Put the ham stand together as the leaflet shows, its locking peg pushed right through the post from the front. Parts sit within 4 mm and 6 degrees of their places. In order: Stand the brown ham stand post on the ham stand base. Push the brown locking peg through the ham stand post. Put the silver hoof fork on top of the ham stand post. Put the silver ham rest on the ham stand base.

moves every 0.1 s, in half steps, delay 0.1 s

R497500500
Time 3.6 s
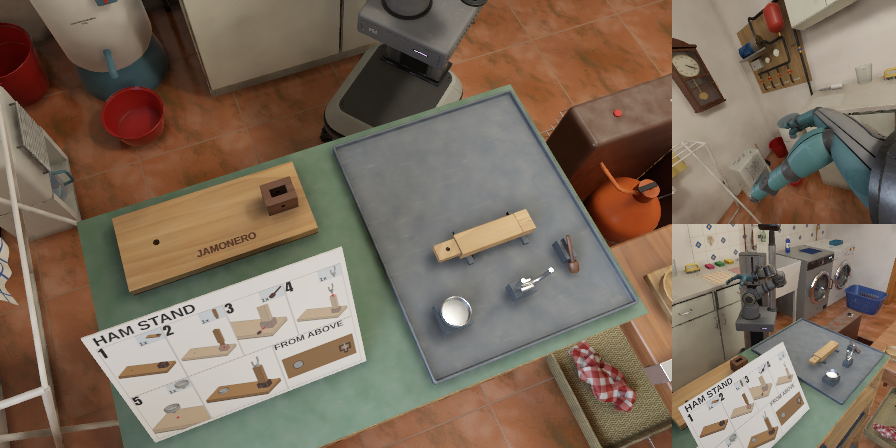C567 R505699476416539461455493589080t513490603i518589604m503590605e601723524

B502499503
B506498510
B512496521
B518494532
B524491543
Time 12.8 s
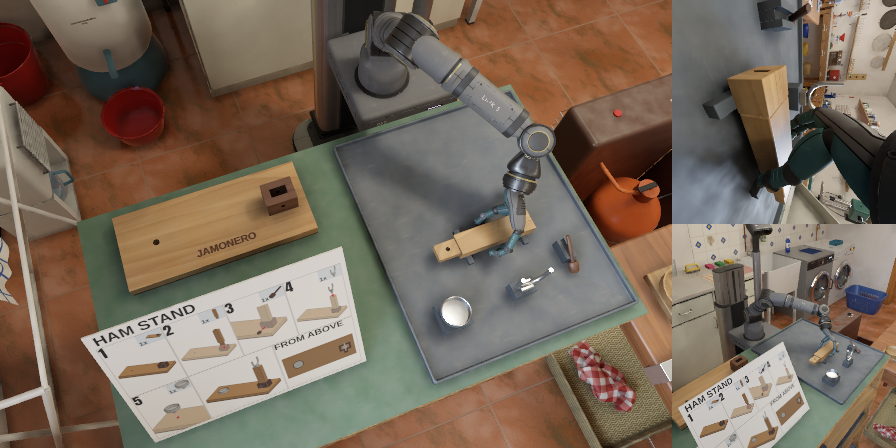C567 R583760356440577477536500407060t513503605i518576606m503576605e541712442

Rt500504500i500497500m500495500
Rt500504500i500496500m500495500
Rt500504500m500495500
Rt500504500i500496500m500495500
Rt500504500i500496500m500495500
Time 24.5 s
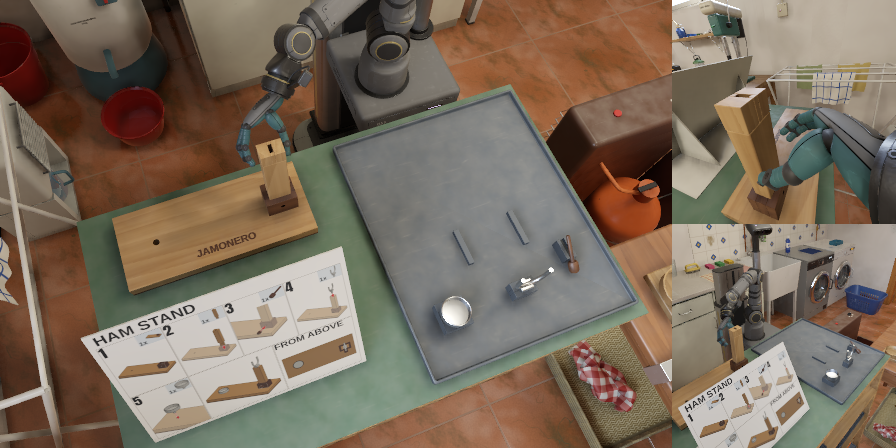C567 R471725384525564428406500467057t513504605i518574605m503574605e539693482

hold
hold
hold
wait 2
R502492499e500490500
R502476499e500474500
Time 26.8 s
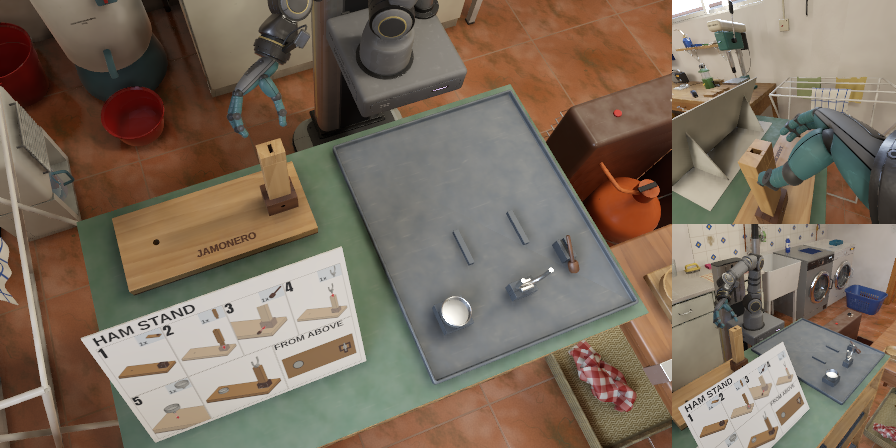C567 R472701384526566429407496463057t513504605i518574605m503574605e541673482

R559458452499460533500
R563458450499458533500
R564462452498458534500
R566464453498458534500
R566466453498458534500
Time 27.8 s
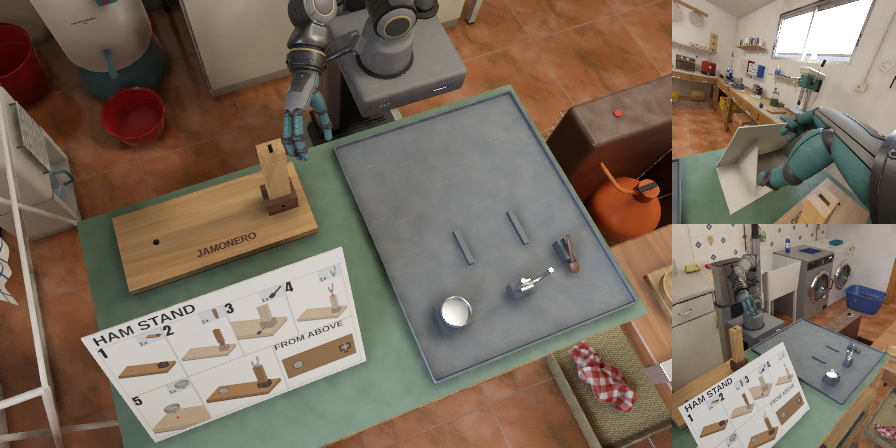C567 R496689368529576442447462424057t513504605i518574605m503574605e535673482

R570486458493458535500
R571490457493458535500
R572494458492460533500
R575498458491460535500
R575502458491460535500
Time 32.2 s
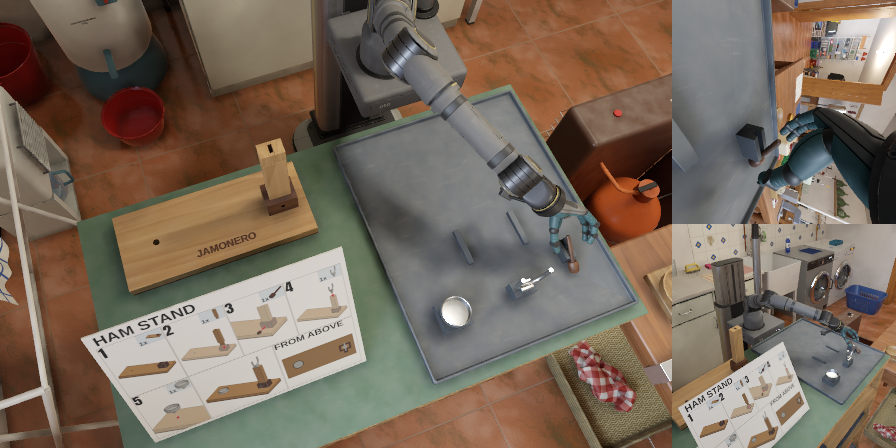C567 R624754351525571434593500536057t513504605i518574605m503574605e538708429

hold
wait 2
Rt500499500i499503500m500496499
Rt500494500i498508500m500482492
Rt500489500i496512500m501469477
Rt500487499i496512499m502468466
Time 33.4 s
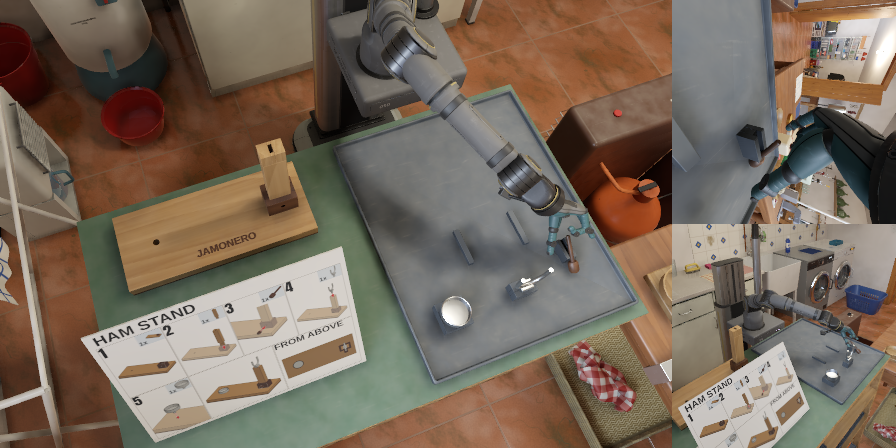C567 R623754351525571434593500536060t512490603i513589604m505536564e538708430

hold
Rt500502501i499498501
R500502497t500510501i499490501
R502506493t500516501i500484501
R503510492t500512501i500489501
R504510489500502500500t500508500i500490500
R504510489t501503499i500489500
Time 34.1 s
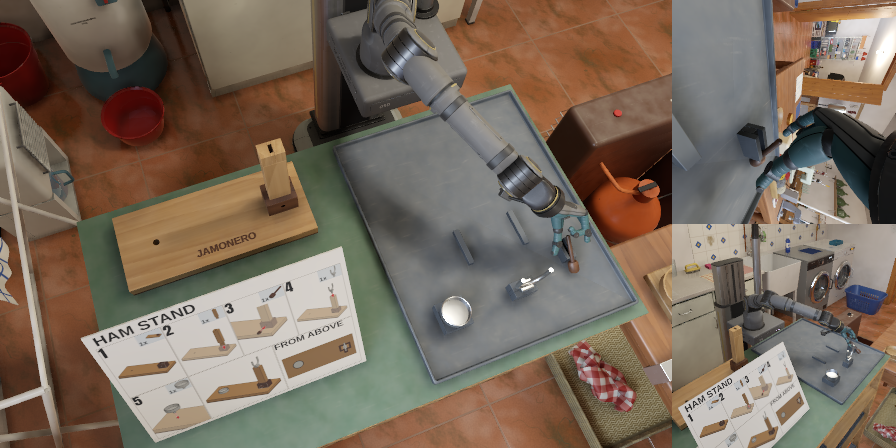C567 R624755350525571434593500536041t512502605i513575605m505537563e539709429

R504510489t500501498i500489500
R504512489t500506499i500496500
R504512489t500510500i500497500
R504512489t500502500i500496499
R504512489t500509499i501486497m500500498
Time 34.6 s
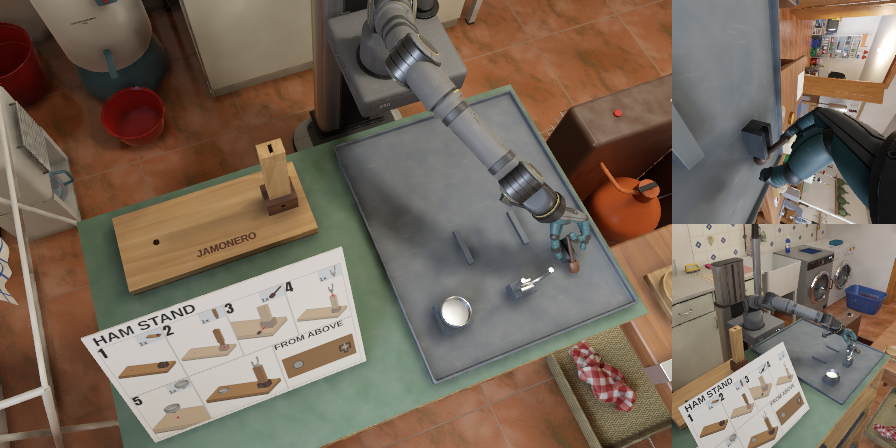C567 R625757348525571434594500535028t513510605i513565606m505537563e541711428

R505514485t500502500i500499500m500500499
R507518483t500506499i500497500
R509520479t500501500i500507501m500500501
R507524478
R504520480
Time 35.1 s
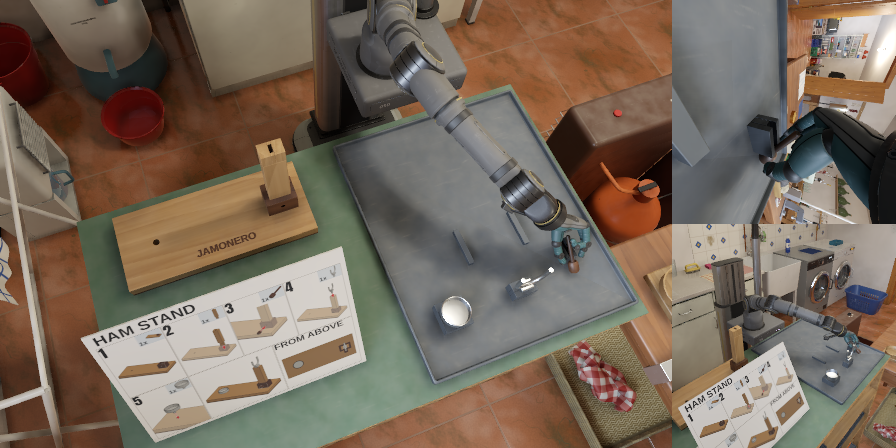C567 R626760345525571434594500535019t513516604i513559605m505537562e543716427

R504516486
hold
R502504496
hold
hold
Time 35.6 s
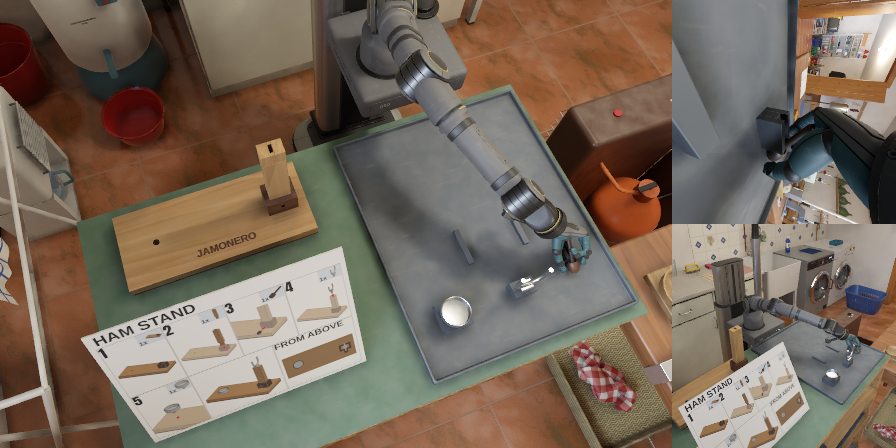C567 R627763343525571434594500535021t513516604i513563605m505537562e546720426

hold
R500502497502502499500t500503500i500498500
Rt500505500i500496500
R502504499t500505500
Rt500504500i500496500
R500500500t500504500i500496500
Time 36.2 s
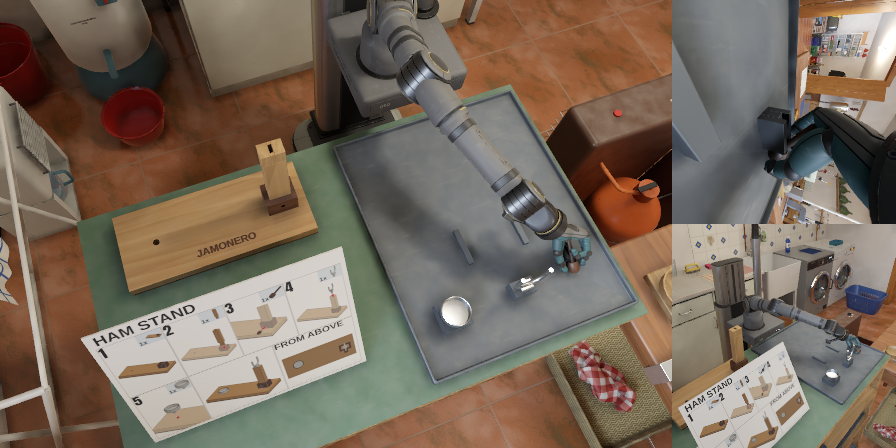C567 R627764342524571434594500534016t513520604i513560605m505537562e547720426

hold
Rt500503500i500496500
Rt500503500i500496500
Rt500504500
Rt500499500i499500500
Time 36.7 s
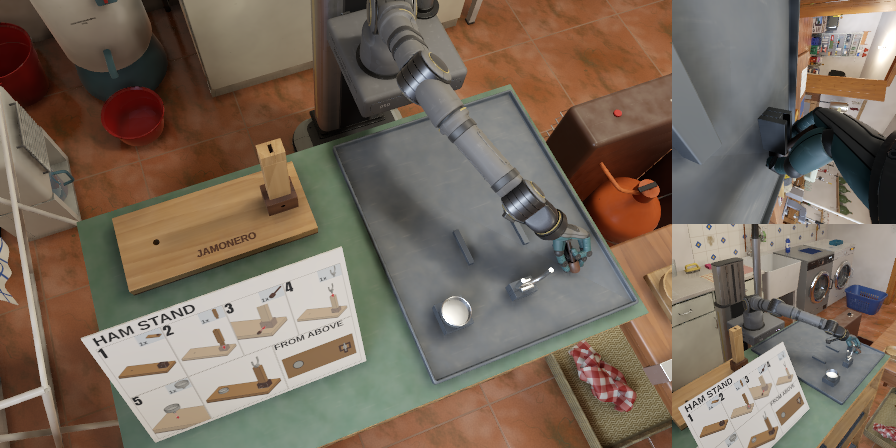C567 R627764342524571434594500534010t513524604i513555605m505537562e547721426

Rt500504499i500496499
Rt500508497i501491497m500500497
Rt501512497i502488497
Rt501511497
Rt501511497m500500497
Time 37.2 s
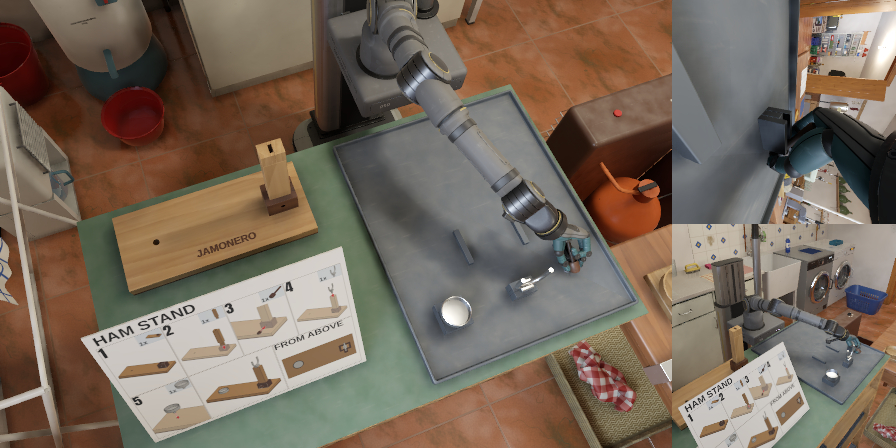C567 R627764342524571434594500534007t513525604i513554605m505537560e547721426

hold
Rm500500497
Rm500500497
R499496498
R499478498
R498456501m500500498
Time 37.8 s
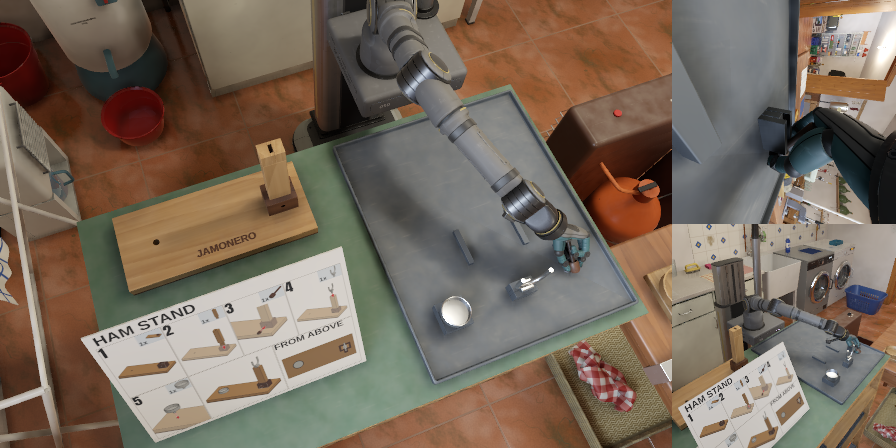C567 R627764342524571434594500534007t513525604i513553605m505537555e547721426

R495438510
R491428521
R484422540
R476418561m500501499
R470420579
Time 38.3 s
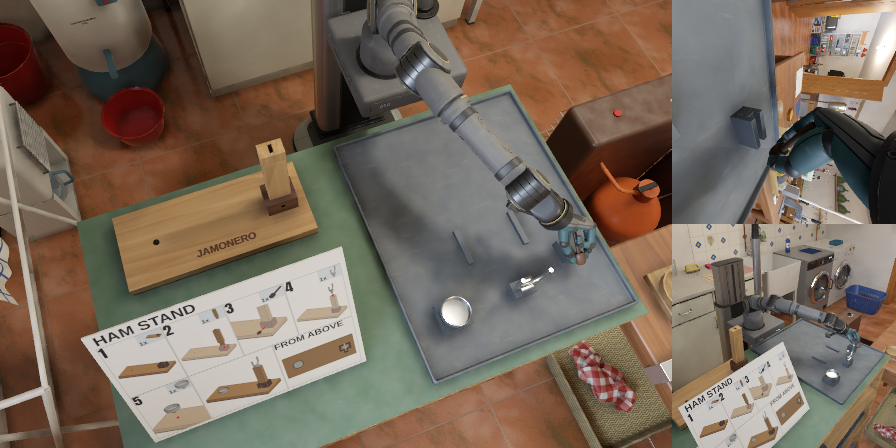C567 R626754344524571434594500534007t513525604i513553605m505537554e545714428

R467426587
R471440576
R477456559
R486474536
R493486519
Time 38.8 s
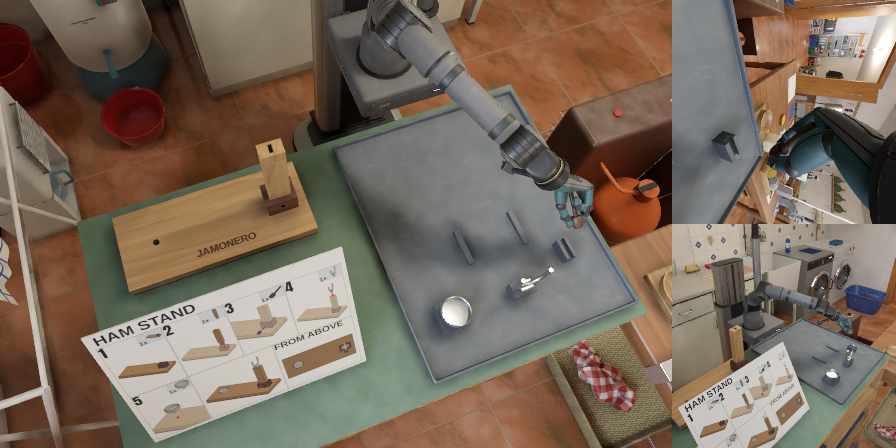C567 R621740359524571433594500534008t513525604i513553605m505538553e534697437

hold
hold
hold
hold
B500496500
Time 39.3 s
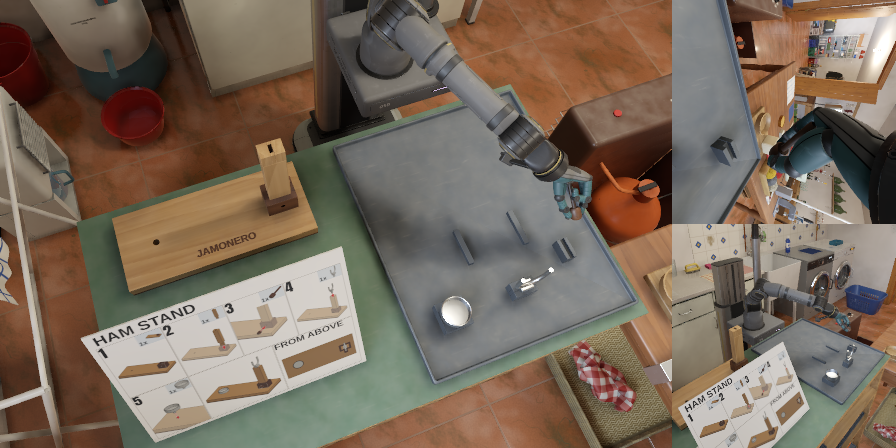C567 R620739361524571434594500534008t513525604i513553605m505538553e533695438

B500483500
B499467500
B499455500
B499451500
B499456500
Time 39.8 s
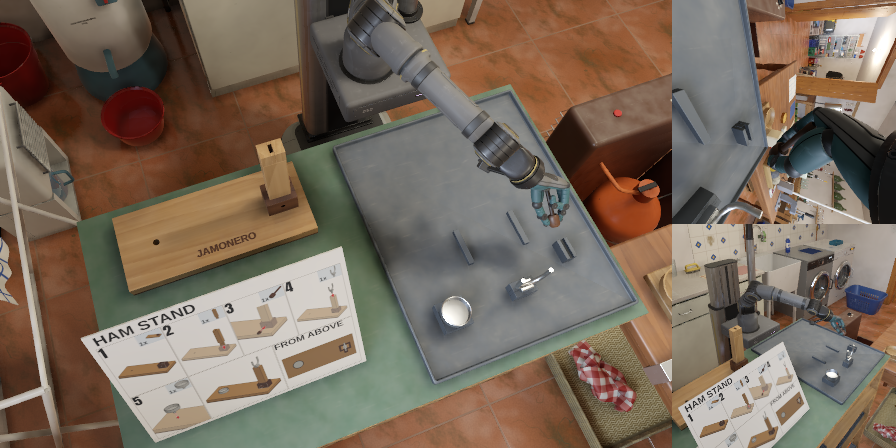C567 R606738356524571434594500534008t513525604i513553605m505538553e521695435

B499468500
B500485500
hold
hold
hold
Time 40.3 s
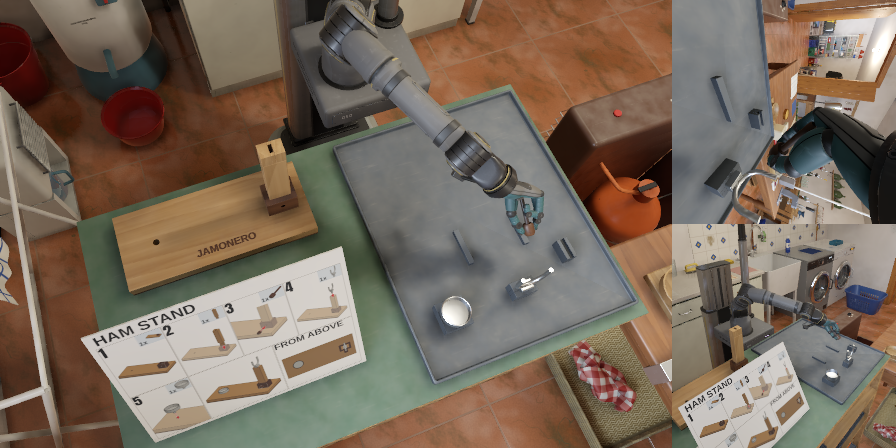C567 R597739353524571434594500534008t513525604i513553605m505538553e509695430

hold
hold
hold
R482512521500514500500
R463526543500530500500
R448538562500542500500t502511497i501489496
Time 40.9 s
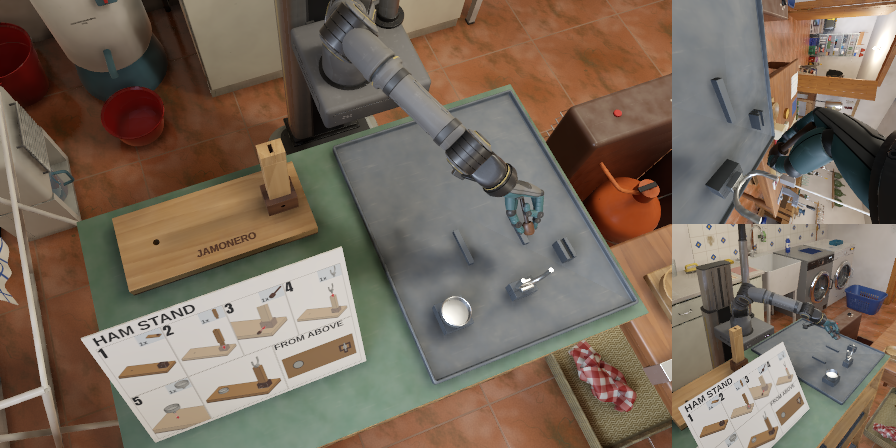C567 R595739354522571433595500532008t513525604i513553605m505538553e508694431

R440544571500548500500
R437548571501550502500
R435550572501552502500
R434550571501552502500
R434548571500550503500
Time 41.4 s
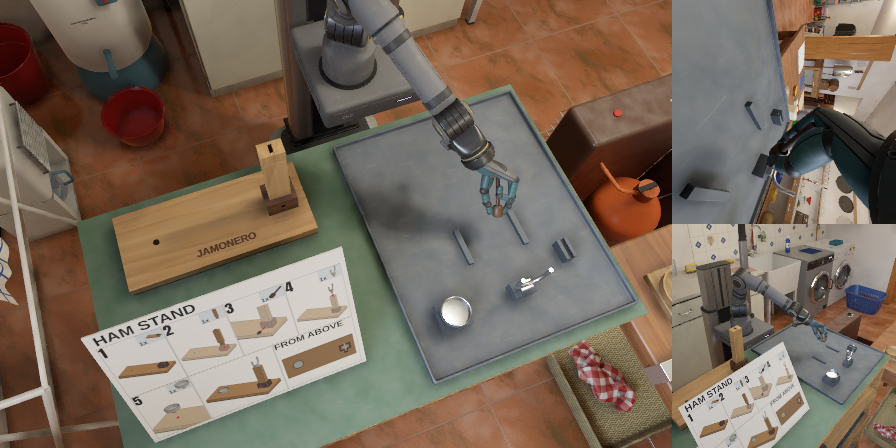C567 R584748367501571430600500501008t513525604i513553605m505538553e508681448

R437544568500548500500
R442540561499546498500
R450538549499538498500
R461540534498528501500
R473536518500518503500
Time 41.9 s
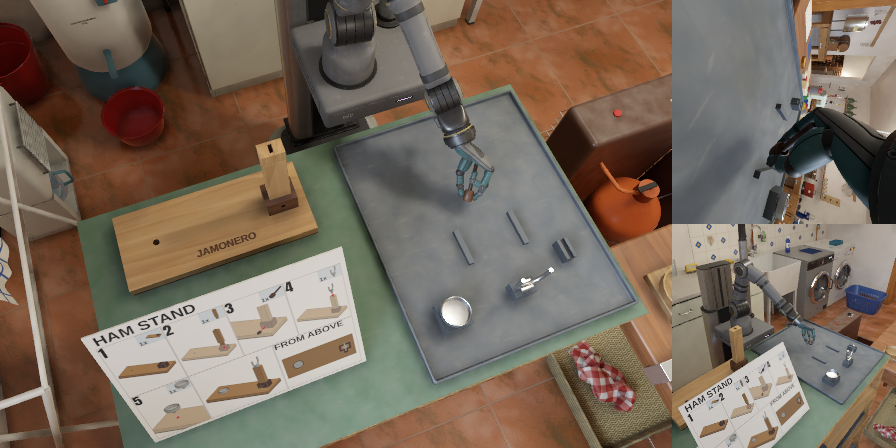C567 R573757379481571432596499472008t514525604i513553605m505538553e518674465

R487530509
hold
hold
R499504498
R499502498
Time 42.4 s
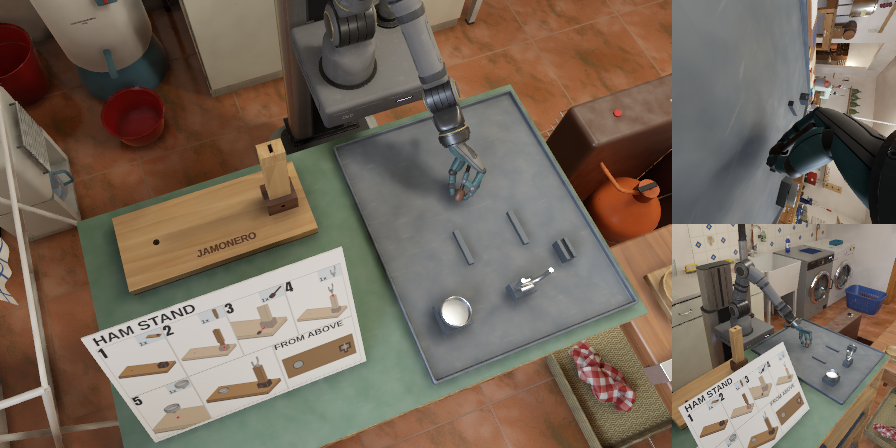C567 R571761381476571433594500466008t514525604i513553605m505538553e519675465

hold
hold
R499508498
R500516500
R500520500
R500520500
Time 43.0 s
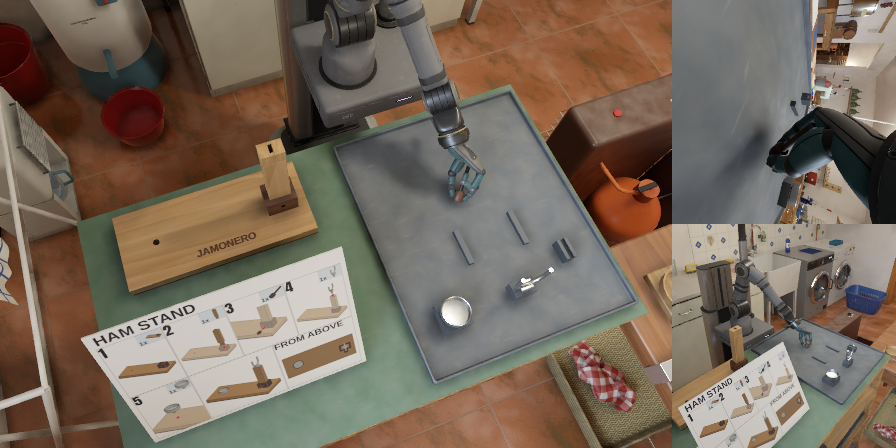C567 R571763381476571433594500466008t514525604i513553605m505538553e519675464

hold
R499506498
Rt500511497i502490497
hold
hold
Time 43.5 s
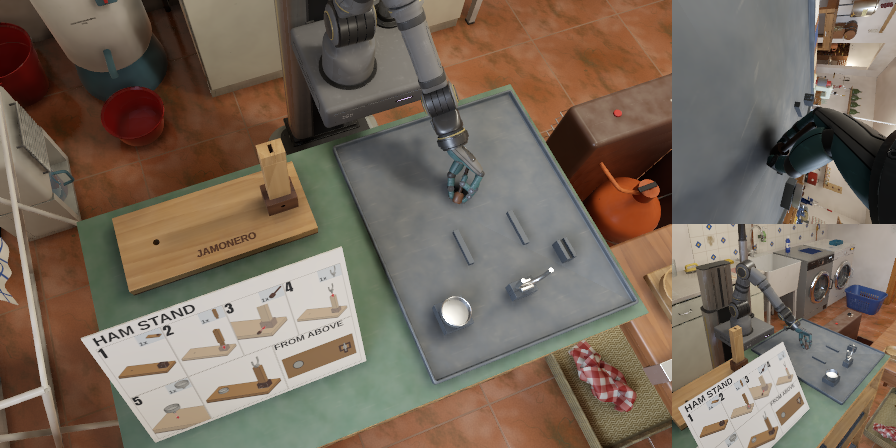C567 R571765381476571433594500466007t513525604i513553605m505538553e520675463

R499500498t501505499i501495499
R499496498t501500500i499500500
Rt501499500i499501500
Rt501498500i500502500
Rt500498500i500502500
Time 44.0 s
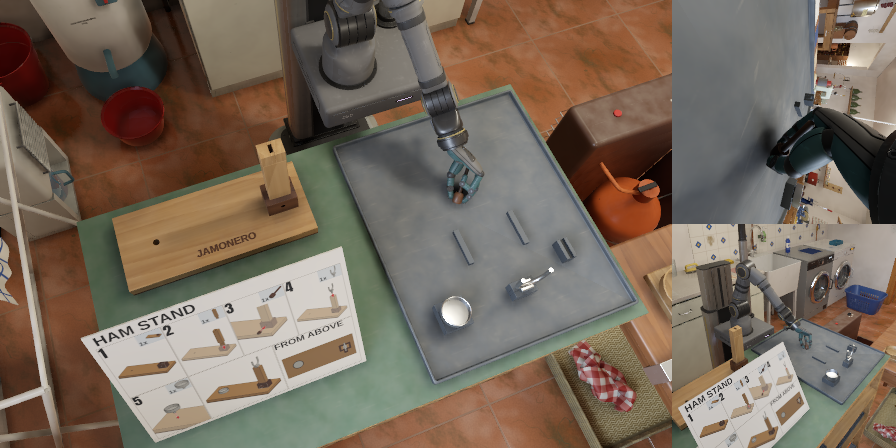C567 R571765381476571433594500466010t513524604i513555605m505538553e520675463

Rt500497500i500503500
Ri500502500
Rt500497500i500502500m500499504
Rm500500505
R499500498503500497500t500497500i500503500m500500505
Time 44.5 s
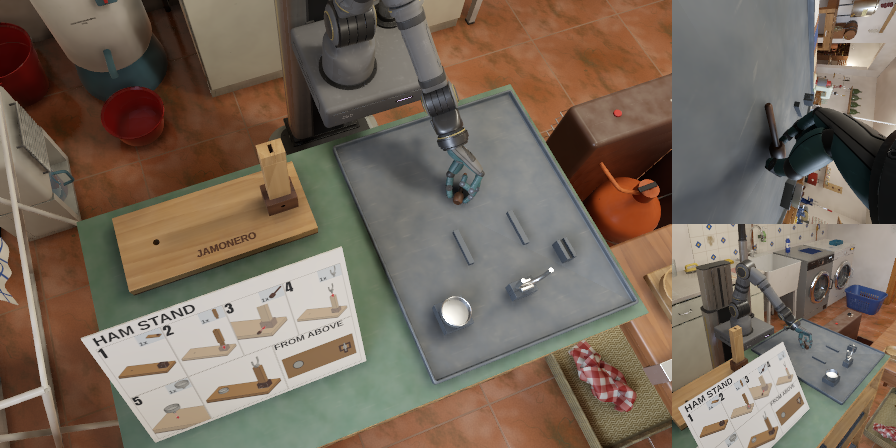C567 R571764381476571433594500466014t513521604i513558605m505537554e520675463

R499498496513500494500m500500505
R499496496528500489500m500500502
R499494493538500486500i500501500m500499504
R496494493543500486500
R495494491545500485500
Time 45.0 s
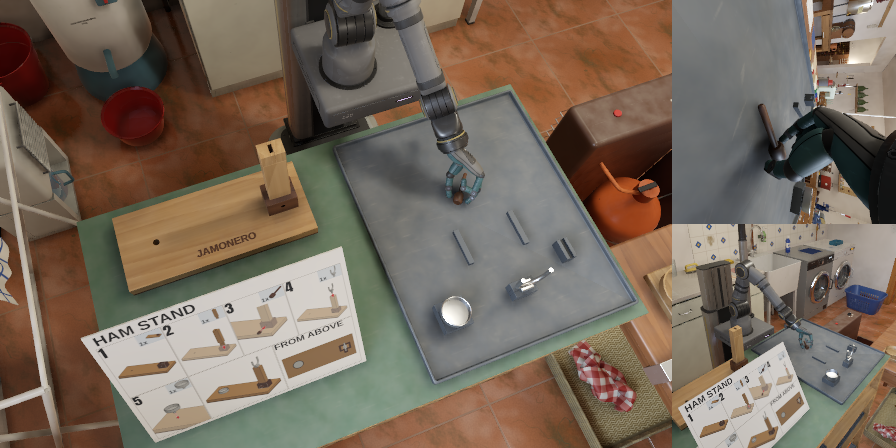C567 R571764381480580444594500466018t513518604i513561605m505537561e519675463

R495494491547500483500
R496494493547500483500t500499500
R498492491547500483500e490510467
R498494491545500485500
R498494491542500484500
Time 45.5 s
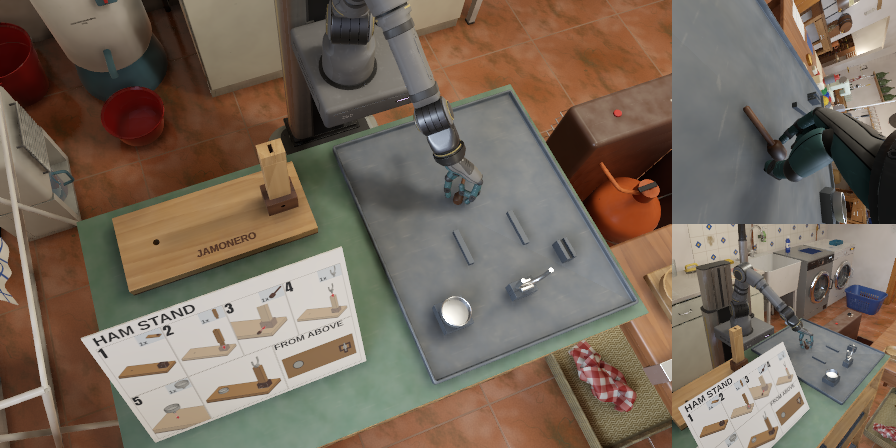C567 R571764381489595470594500466018t513518604i513561605m505536562e515676457

R498496494536500487500
R498498494526500490500
R499498496516500494500
hold
hold
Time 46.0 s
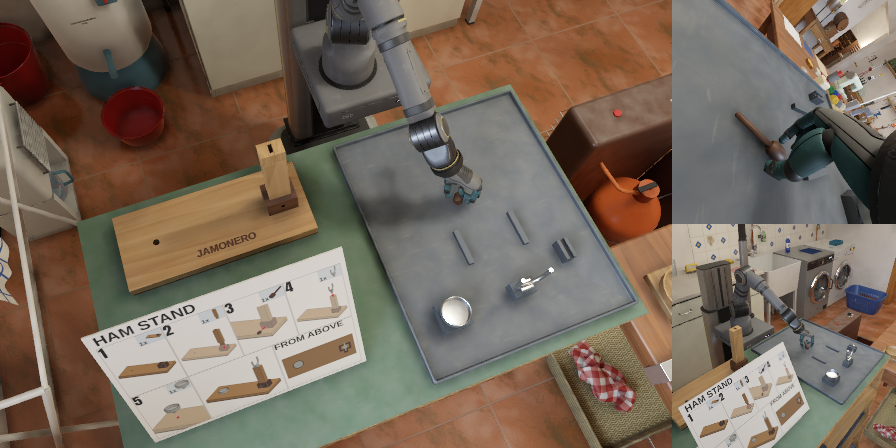C567 R571763380496599490594500466018t513518604i513561605m505536562e514679452

hold
hold
R498502501506498498500t500502500i500498500
R498506501507496496500t500504500i500496500
R499506498507496496500i500496500
R499504498506498498500t500504500i500496500
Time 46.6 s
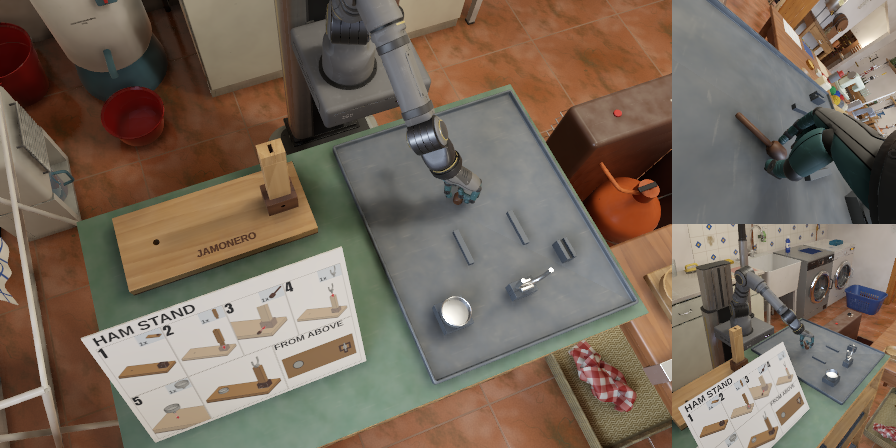C567 R571764380498600493595500467014t513520604i513558605m505536562e514680450

Rt500504500i500496500
Ri500496500
Rt500503500i500495500
Rt500499500i500499500
Rt500504499i500495499
